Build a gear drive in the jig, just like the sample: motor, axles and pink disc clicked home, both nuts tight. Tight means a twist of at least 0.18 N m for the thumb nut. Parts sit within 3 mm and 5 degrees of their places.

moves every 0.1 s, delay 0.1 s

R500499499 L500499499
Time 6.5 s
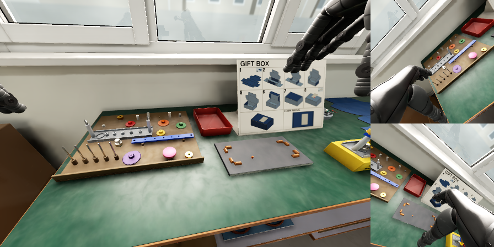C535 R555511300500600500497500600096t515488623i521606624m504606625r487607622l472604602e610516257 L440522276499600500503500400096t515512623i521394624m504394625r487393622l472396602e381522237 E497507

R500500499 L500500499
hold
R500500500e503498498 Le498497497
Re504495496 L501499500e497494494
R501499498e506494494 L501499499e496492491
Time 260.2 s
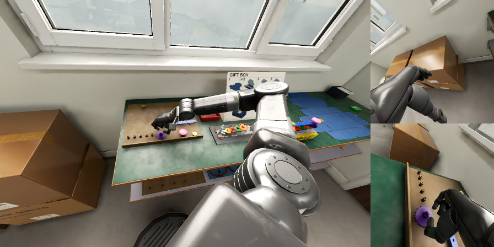C547 R485633356492600498407494536012t518528606i518566608m506543574r490540566l478539560e583556339 L391578255500600500571500429096t515512623i521394624m504394625r487393622l472396602e388545162 E454541

R498511494
R499512496501499500500
R500509498e496500502
R501505499
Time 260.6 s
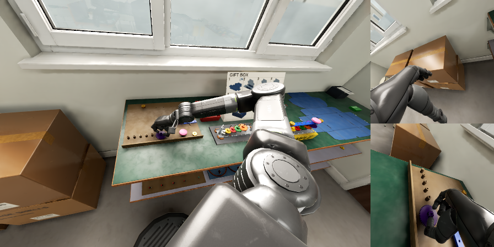C547 R484637354493600499407494536012t518528606i518566608m506543574r490540566l478539560e581557339 L391578255500600500571500429096t515512623i521394624m504394625r487393622l472396602e388545162 E454541

hold
hold
Rt500504500i500496500
Ri500495500
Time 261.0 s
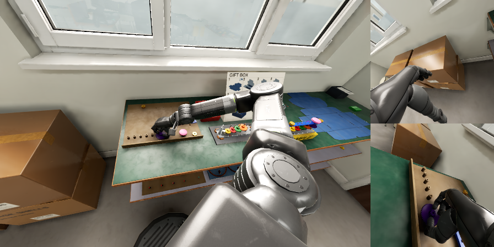C546 R484638355493600499407493535011t518529606i518566608m506543574r490540566l478539560e580557340 L391578255500600500571500429096t515512623i521394624m504394625r487393622l472396602e388545162 E454541

Ri500495500
Rt500502501i500495500
Rt500502501i501495500
Ri501497500
Rt500503500i500500499
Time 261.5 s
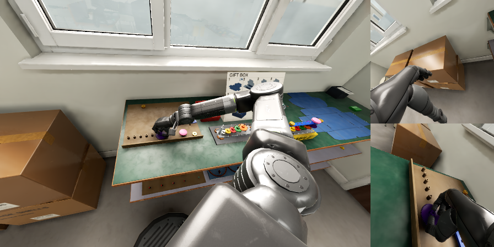C546 R484638355493600499407493535003t518533607i518559609m506543574r490540566l478539560e580557340 L391578255500600500571500429096t515512623i521394624m504394625r487393622l472396602e388545162 E454541

Rt500500499i500497498
Rt500503498i500494497m500500498r500500498l501501498
Rt501505497i502491496m500500497r500500497
Rt501506497m500500497l501501497
R500498500t501507497i502492497m500500497r500500497
R500495500m500500497r500500497l500500498
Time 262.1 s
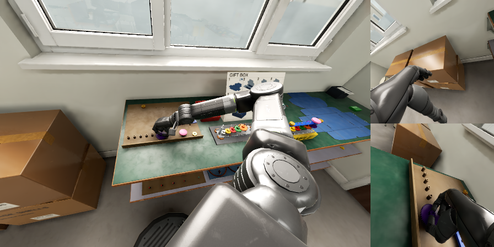C546 R484638354493600499407493535002t518534606i519558608m506543571r490540563l479540557e580557340 L391578255500600500571500429096t515512623i521394624m504394625r487393622l472396602e388545162 E454541

R500490500m500500497l500500498
R504482500m500500497r500500497l500500498
R513471501500501499500
R526465502m500500497r500501497l500501498
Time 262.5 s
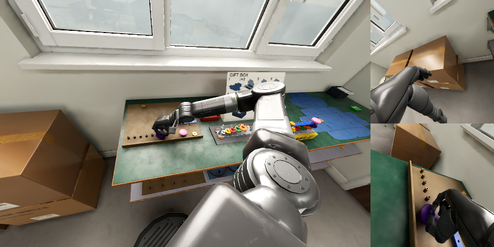C546 R484636355492600499407493535002t518534606i520557608m506544568r490540561l479540555e582556339 L391578255500600500571500429096t515512623i521394624m504394625r487393622l472396602e388545162 E454541

R540470504500501500500
R550480506m500500497r500501498l500501498
R554486507500501500500
R556488507e540505460
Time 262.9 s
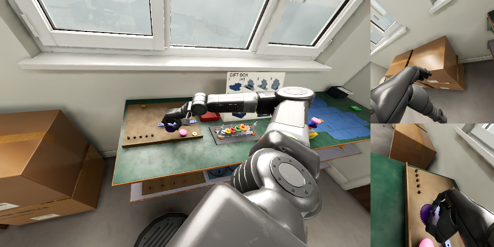C546 R497624356493600499407494537002t518534606i520557608m506544565r490541558l478541553e598554328 L391578255500600500571500429096t515512623i521394624m504394625r487393622l472396602e388545162 E454541

R555490506499501500500m500502499r500501499l500501499e535507458
R555490507499501500500e529508459
R556489507500501499500e525506460
R556490507500501499500e521508461
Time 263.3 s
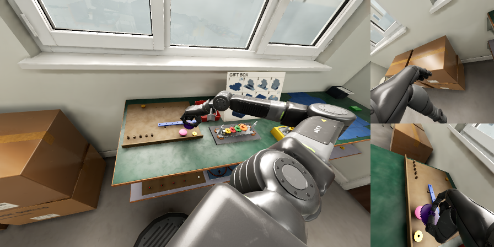C547 R523618360492600499408493539003t518534606i520557608m506545563r490542556l478542551e613557310 L391578255500600500571500429096t515512623i521394624m504394625r487393622l472396602e387545162 E454541

R556490507500502500500
R555491507
R555489508500501499500
R555489508500501499500
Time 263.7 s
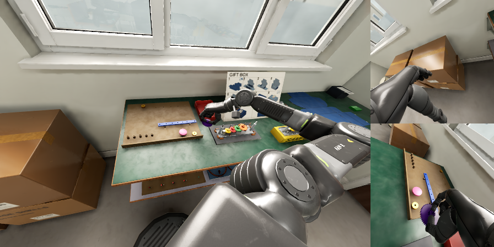C547 R544615362492600499409493541003t518534606i520557608m506545563r490542556l478542551e620560295 L391578255500600500571500429096t515512623i521394624m504394625r487393622l472396602e387545162 E454541

R555490507500502499500e505506481
R555490507e503507486
R554490507e502504490
R555490508500501500500e501502495
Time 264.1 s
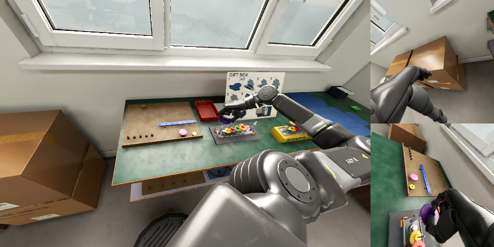C546 R570611366492600500410493542003t518534606i520557608m506545563r490542556l478542551e622562286 L391578255499600500571500429096t515512623i521394624m504394625r487393622l472396602e387545162 E454541

R554490508e500501500
R554492507499502499500
R553498507
R546507506500501499500
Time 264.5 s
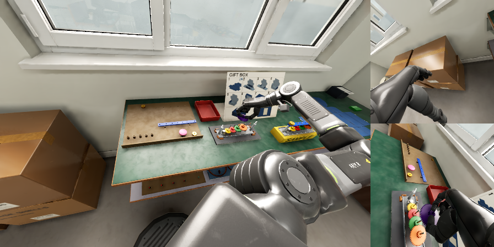C546 R594607369492600500410493544003t518534606i520557608m506545563r490542556l478542551e623563285 L391578255499600500571500429096t515512623i521394624m504394625r487393622l472396602e387545162 E454541

R531518505
R517522503
R506515501
R500506500
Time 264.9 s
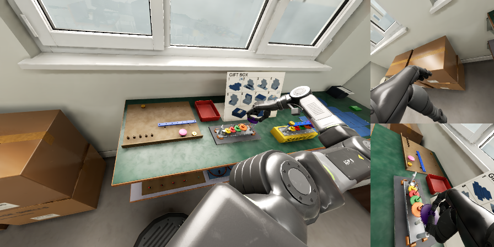C546 R609613370492600500411493545003t518534606i520557608m506545563r490542556l478542551e621565288 L391578255499600500571500429096t515512623i521394624m504394625r487393622l472396602e387545162 E454541

hold
hold
R499499500t502507496r499501499
hold
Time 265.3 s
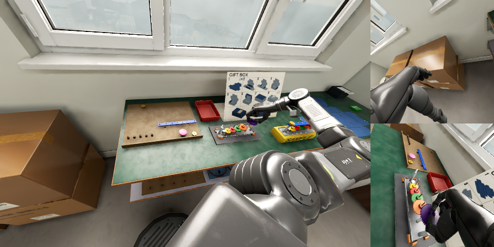C546 R609615370493600500411493545003t518534606i520557608m506545563r490542556l478542551e621565288 L391578255499600500571500429096t515512623i521394624m504394625r487393622l472396602e387545162 E454541

hold
hold
R497499499
hold
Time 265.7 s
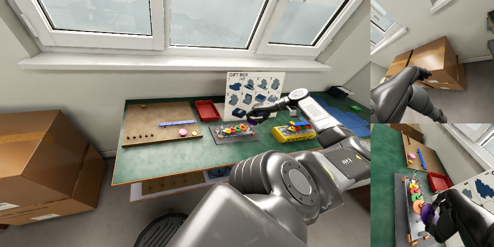C546 R609615370493600500411493545003t519534606i520557608m506545563r490543556l478542551e621565288 L391578255499600500571500429096t515512623i521394624m504394625r487393622l472396602e387545162 E454541

hold
hold
R499499500
R500500500
R500502501
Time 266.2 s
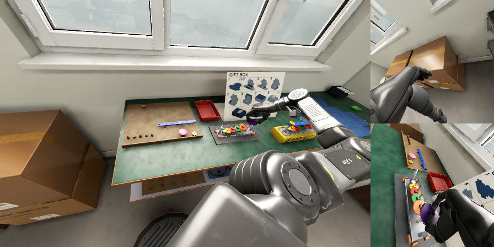C546 R609615370493600500411494545003t519534606i520557608m506545563r490543556l478542551e621565288 L391578255499600500571500429096t515512623i521394624m504394625r487393622l472396602e387545162 E454541

R499503501
R499503500
R499503499
R499503499
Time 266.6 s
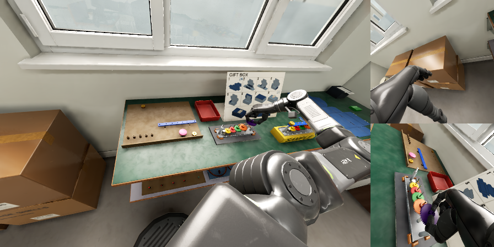C546 R609617370493600500411494545003t519534606i520557608m506545563r490543556l478542551e621566288 L391578255499600500571500429096t515512623i521394624m504394625r487393622l472396602e387545162 E454541

hold
hold
hold
R499509501
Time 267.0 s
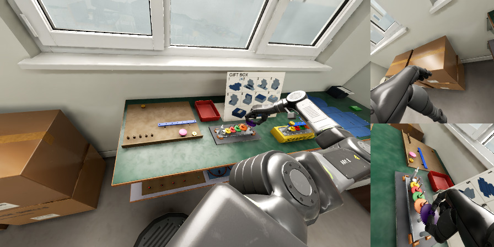C546 R609618370493600500411493545003t519534606i520557608m506545563r490543556l478542551e621566288 L391578255499600500571500429096t515512623i521394624m504394625r487393622l472396602e387545162 E454541

R499518501
R499517501
R498509500
R498503499
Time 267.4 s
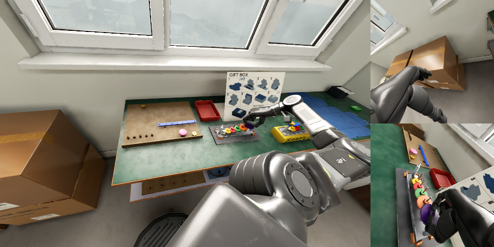C547 R609624371493600500411493545003t519534606i520557608m506545563r490543556l478542551e621568289 L391578255499600500571500429096t515512623i521394624m504394625r487393622l472396602e387545162 E454541

hold
hold
hold
Rt500504499i500496498
Rt499500500i500499500
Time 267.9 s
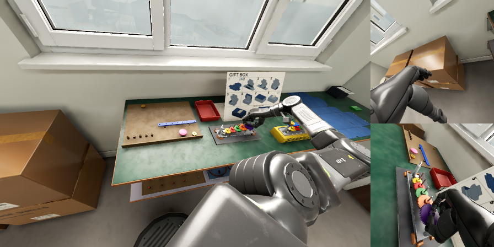C546 R609625371493600500411493545003t519534606i520557608m506545563r490543556l478542551e621568289 L391578255499600500571500429096t515512623i521394624m504394625r487393622l472396602e387545162 E454541

Rt500499500i500501500
Rt500498500i500502500
Rt500497499i500502499
Rt500497500i500503500
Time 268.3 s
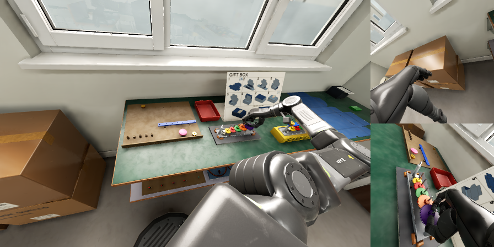C546 R609625371493600500411494545004t519533606i520559609m506545563r490543556l478542551e621568289 L391578255499600500571500429096t515512623i521394624m504394625r487393622l472396602e387545162 E454541

Rt499495500i499507500m500499504r500499504l501498502
Rt499498501i498505500m500498507r500499503l500499502
Rt499499500m500498507r500498507l500499504
Ri499501499m500499507r500499504l500499503
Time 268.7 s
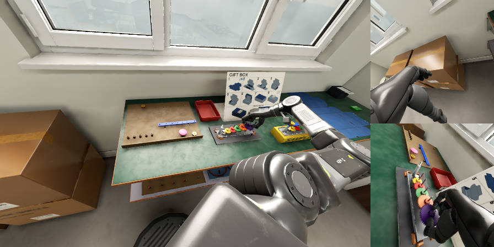C546 R609625371493600500411493545012t518528606i519565609m506544566r490542558l478541553e621568289 L391578255499600500571500429096t515512623i521394624m504394625r487393622l472396602e387545162 E454541

R499493500m500500505l501497504
R499483500r500500502l501499504
R499481500l501499503
Rr500500502
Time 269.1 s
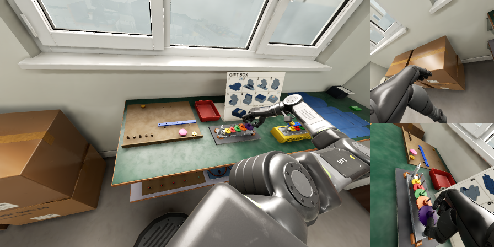C547 R609622371493600500411494545012t518528606i518566608m506543573r490541563l478539557e621567289 L391578255499600500571500429096t515512623i521394624m504394625r487393622l472396602e387545162 E454541

Rr500500502l500500501
hold
hold
R499498500500504500500t500503500i500498500r500500501
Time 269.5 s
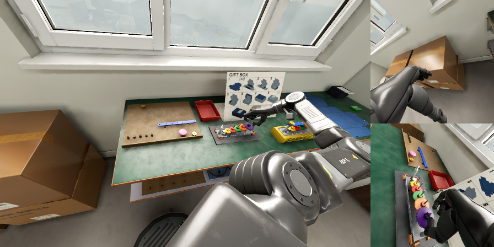C546 R609620371493600500411494545012t518528606i518566608m506543574r490541565l478539559e621566289 L391578255499600500571500429096t515512623i521394624m504394625r487393622l472396602e387545162 E454541

R499497500500508500500t500503499i500498499
R499497499501510500500t500502500i500498500
R499498499501510500500t499500500
R499498500501511500500t500502499i501497499m500500499r500500499l501500499
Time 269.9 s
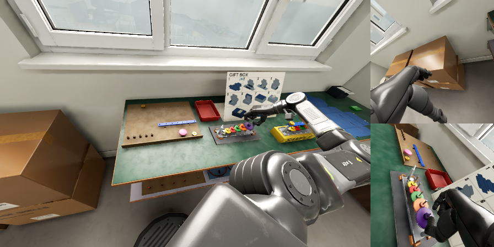C546 R609619371493600501415493553009t518531606i518564607m506543574r490541566l478539559e622566285 L391578255499600500571500429096t515512623i521394624m504394625r487393622l472396602e387545162 E454541

R499498500501511500500t500501500i500499500m500500501r500499500l501500500
R499497500501511500500t500502499i500497499m500501500r500500499
R499497500501512499500t500500501i500499501m500500501r500500501
R499497500501512499500t500501500i500499500
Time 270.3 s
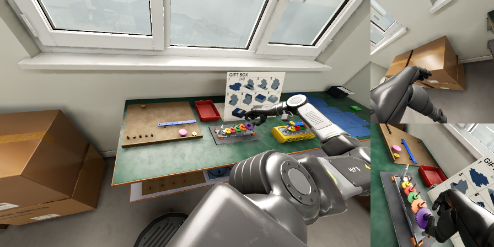C546 R609619371493600503425493565006t518532606i518563607m506543574r490540566l479539559e623566280 L391578255499600500571500429096t515512623i521394624m504394625r487393622l472396602e387545162 E454541

R499498499501512500500t501504499i501496499m500500498r500500498l500501498
R499498500501511500500t500500501i500499500m500500501r501500500l500500501
R499498500500511500500t500499501i500500501m500500501r500500501l500500501
R499498500500512499500r500500501
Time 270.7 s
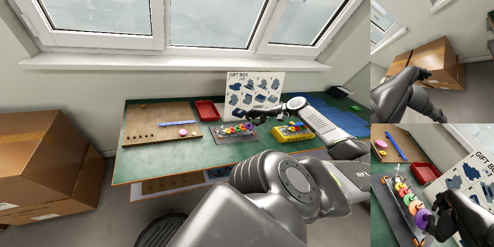C546 R609618371494600505436492576003t518534605i518560607m506544573r490540565l479539558e624564275 L391578255499600500571500429096t515512623i521394624m504394625r487393622l472396602e387545162 E454541

R499498500501512499500
R499499500501511499500
R499500500501509500500
R498500500500505500500
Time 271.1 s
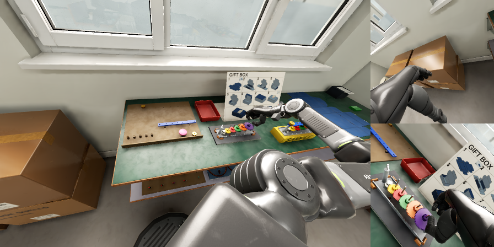C546 R609618371496600507451492587005t518532607i518561608m506543574r490540566l479539560e625561272 L391578255499600500571500429096t515512623i521394624m504394625r487393622l472396602e387545162 E454541

R498499500500502500500
hold
hold
R499503500
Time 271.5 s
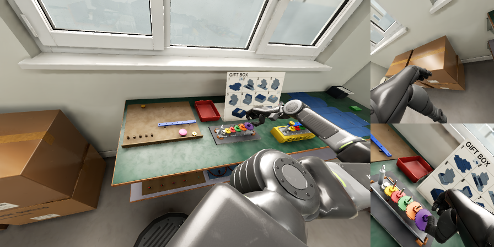C546 R609618371496600507455492589005t518532607i518561608m506543574r490540566l479539560e625560271 L391578255499600500571500429096t515512623i521394624m504394625r487393622l472396602e387545162 E454541

R499506500500499500500
R499508501
R499507500
R500504498
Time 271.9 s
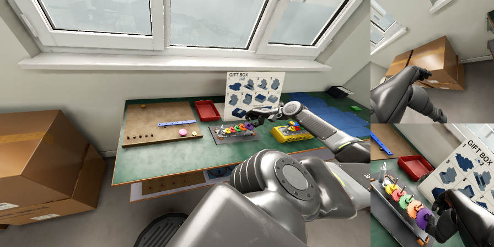C546 R609620371496600507455492589005t518532607i518561608m506543574r490540566l479539560e625561272 L391578255499600500571500429096t515512623i521394624m504394625r487393622l472396602e387545162 E454541

R501500495
R501498495
R501498496
hold
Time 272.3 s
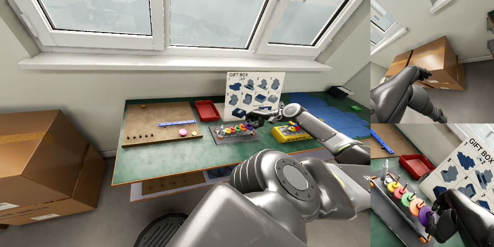C546 R609622370496600507455492589005t518532607i518561608m506543574r490540566l479539560e625562270 L391578255499600500571500429096t515512623i521394624m504394625r487393622l472396602e387545162 E454541

hold
R498499502
R496498504
R497493504
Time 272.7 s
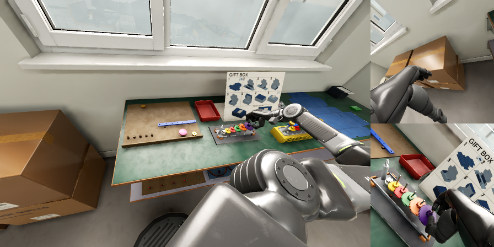C546 R610622370496600507455492589005t518532607i518561608m506543574r490540566l479539560e625562270 L391578255499600500571500429096t515512623i521394624m504394625r487393622l472396602e387545162 E454541

R498487502
R499482500
R499481499
R499487499
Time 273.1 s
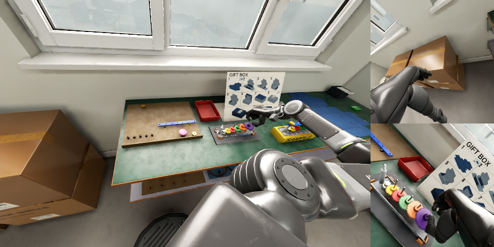C546 R609618371496600507455492589005t518532607i518561608m506543574r490540566l479539560e625560271 L391578255499600500571500429096t515512623i521394624m504394625r487393622l472396602e387545162 E454541

R499494500
hold
hold
R486499498
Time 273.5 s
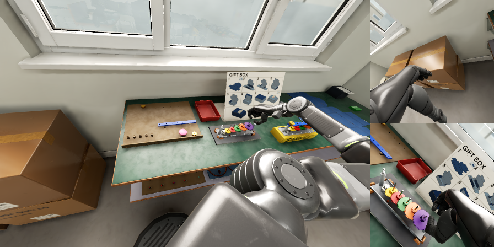C546 R609614371496600507455492589005t518532607i518561608m506543574r490540566l479539560e625558270 L391578255499600500571500429096t515512623i521394624m504394625r487393622l472396602e387545162 E454541

R474499494
R468500492501500499500e501492494
R469501493e500495498
R474507494
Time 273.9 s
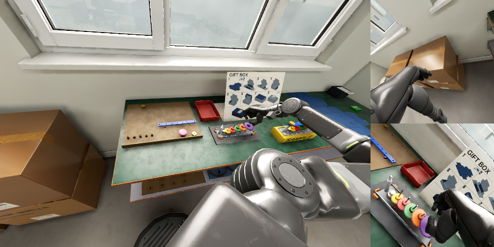C546 R601614369496600508455491589005t518532607i518561608m506543574r490540566l479539560e625556269 L391578255499600500571500429096t515512623i521394624m504394625r487393622l472396602e387545162 E454541

R480512495
R489508498
hold
hold
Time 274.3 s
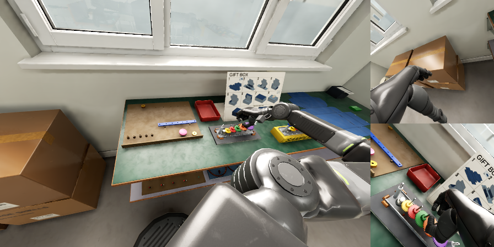C547 R593618367497600508455491589005t518532607i518561608m506543574r490540566l479539560e625555269 L391577255499600500571500429096t515512623i521394624m504394625r487393622l472396602e387545162 E454541

R499499500
hold
R499503500
R500506500499500500500
R500507500
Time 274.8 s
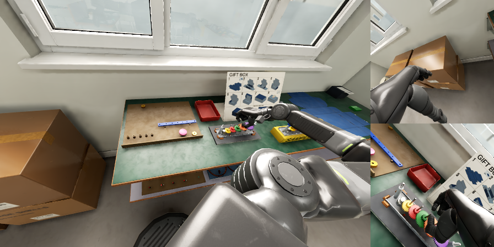C546 R593618367497600508455491589005t518532607i518561608m506543574r490540566l479539560e625555269 L391577255499600500571500429096t515512623i521394624m504394625r487393622l472396602e387545162 E454541

R499507500
R498504502
R497501503
R497499503
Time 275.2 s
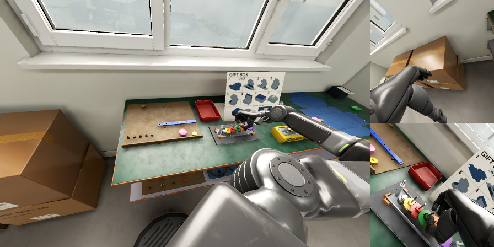C546 R593621367496600507455492589005t518532607i518561608m506543574r490540566l479539560e625556271 L391577255499600500571500429096t515512623i521394624m504394625r487393622l472396602e387545162 E454541

R498499503
hold
R499499500
R500499498
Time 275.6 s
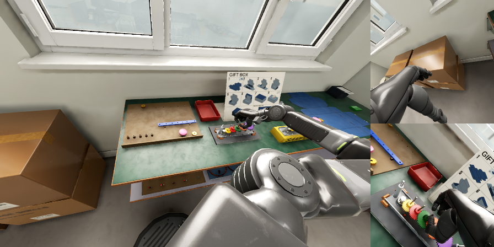C546 R592621368496600507455492589005t518532607i518561608m506543574r490540566l479539560e625556272 L391577255499600500571500429096t515512623i521394624m504394625r487393622l472396602e387545162 E454541

R501498496
R500493496
R499487498
R499482500
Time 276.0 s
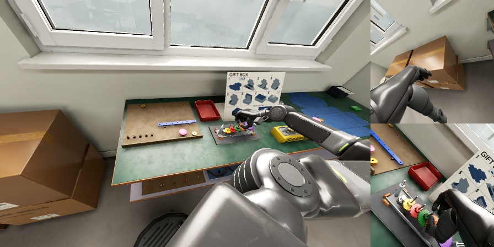C546 R593621367496600507455492589005t518532607i518561608m506543574r490540566l479539560e625555270 L391577255499600500571500429096t515512623i521394624m504394625r487393622l472396602e387545162 E454541

R499481500
R499487500
hold
hold
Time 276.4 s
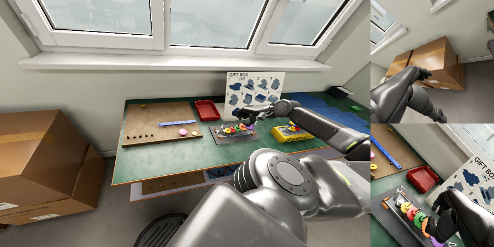C546 R593614367496600507455492589005t518532607i518561608m506543574r490540566l479539560e625553269 L391577255499600500571500429096t515512623i521394624m504394625r487393622l472396602e387545162 E454541

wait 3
Rt500497504i499505506m500500504
Rt500489513i498518515m499502519
Rt501469518i502534517m498522542
Rt498464513i505536509m500552545
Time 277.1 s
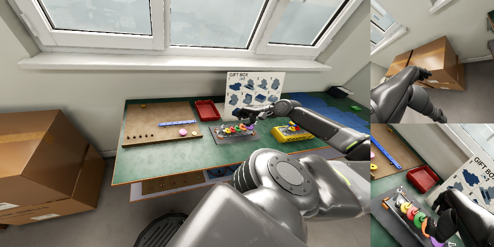C546 R593614367496600507455492589012t518528612i517568616m506543581r490540566l479539560e625553269 L391577255499600500571500429096t515512623i521394624m504394625r487393622l472396602e387545162 E454541

Rt499473505i507524501m501554530
Rt497485498m502537509
Rt499492498i502504499m501519500
Rm500510499
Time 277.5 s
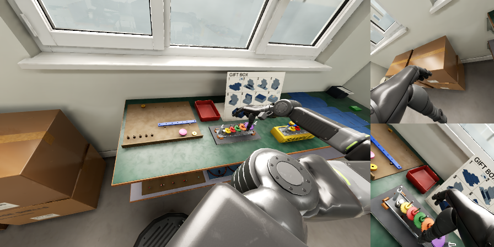C546 R593614367496600507455492589093t516493625i523604625m506597626r490540566l479539560e625553269 L391577255499600500571500429096t515512623i521394624m504394625r487393622l472396602e387545162 E454541

hold
hold
R498493500500496500500t500503501i500496501m500496500
R496488501500490500500t500509501i500491501m500490500
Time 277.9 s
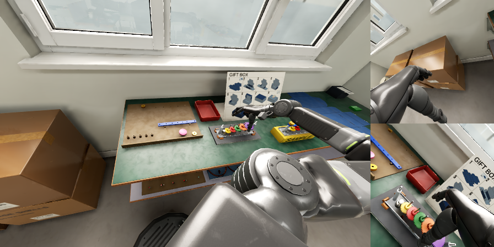C546 R593614367496600507455492589096t515488623i523606624m506606625r490540566l479539560e625553269 L391577255499600500571500429096t515512623i521394624m504394625r487393622l472396602e387545162 E454541

R491485502500486500500t499511501i500488501m500488500
R486487502499483500500t499512500i500488500m500488500
R482490502499482500500t500512500i500489500m500488500
R479494503500481500500t500512500i500489500m500488500
